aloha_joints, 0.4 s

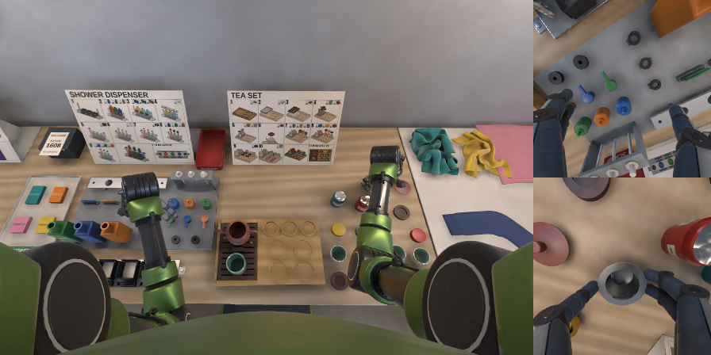R joints 18 9 85 -30 -66 -130, 527 -421 844, -1 0 -100, -46 89 0, 61, tips 0 -40 146, 12 37 147, -12 38 146. L joints 18 -12 120 -24 -74 -144, 403 371 917, 0 0 -100, 57 82 0, 126, tips 0 75 145, 12 -74 146, -12 -74 146. Torso joints 707. Base. Head 0 62. Camera 97 0 1694, 47 0 -88, 0 -100 0
[0.318, -0.216, 2.089, -0.412, -1.300, -2.505, 1.00, 0.000, 0.075, 0.145, 0.012, -0.074, 0.146, -0.012, -0.074, 0.146, 0.319, 0.149, 1.485, -0.516, -1.154, -2.275, 0.48, 0.000, -0.040, 0.146, 0.012, 0.037, 0.147, -0.012, 0.038, 0.146, 0.707, 0.000, 0.000, 0.000, -0.001, 1.082]

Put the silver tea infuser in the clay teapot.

[0.318, -0.216, 2.089, -0.412, -1.300, -2.505, 1.00, 0.000, 0.076, 0.145, 0.012, -0.074, 0.147, -0.012, -0.074, 0.147, 0.319, 0.149, 1.485, -0.516, -1.153, -2.275, 0.34, 0.000, -0.021, 0.142, 0.012, 0.024, 0.145, -0.012, 0.023, 0.145, 0.707, 0.000, 0.000, 0.000, -0.002, 1.081]
